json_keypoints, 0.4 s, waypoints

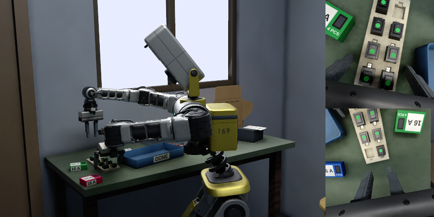R 500 -360 133, 0 1 -100, 87 49 0, 29. L 415 -231 21, 23 -41 -88, -87 -49 0, 110. Base. Camera 213 1512 557, -3 -99 -16, -100 4 -3
{"right": {"points": [500.0, -360.6, 252.9, 478.9, -371.9, 132.8, 521.4, -347.9, 133.0]}, "left": {"points": [387.7, -181.9, 127.1, 358.9, -262.9, 21.1, 472.0, -198.7, 21.1]}, "base": [0.0, 0.0, 0.000]}

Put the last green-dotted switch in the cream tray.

{"right": {"points": [499.5, -360.7, 251.9, 478.1, -372.0, 131.9, 520.6, -348.0, 132.0]}, "left": {"points": [387.7, -181.9, 123.1, 358.9, -262.9, 17.1, 472.0, -198.7, 17.1]}, "base": [-0.2, 0.0, 0.001]}
